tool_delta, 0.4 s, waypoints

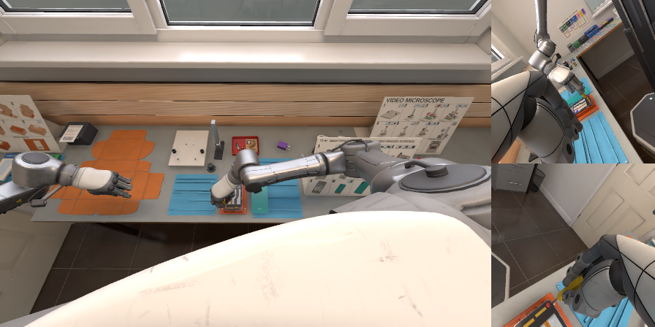R -85 724 233, -2 100 -3, -89 -3 -45, 4, tips 17 42 133, 26 62 135, 7 63 134, -11 36 73. L -408 597 217, 30 95 0, -95 30 0, 0, tips 23 -48 87, 19 -50 134, 6 -47 80, -11 -44 71. Base. Head -18 60. Camera 837, 0 87 50, 100 0 0

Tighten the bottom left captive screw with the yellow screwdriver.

R501500502499496596496t503518493i498490497m499490495r500501499 L500500500500500501500t500500500i499499500m500500500r500500500 B500500500 E501500
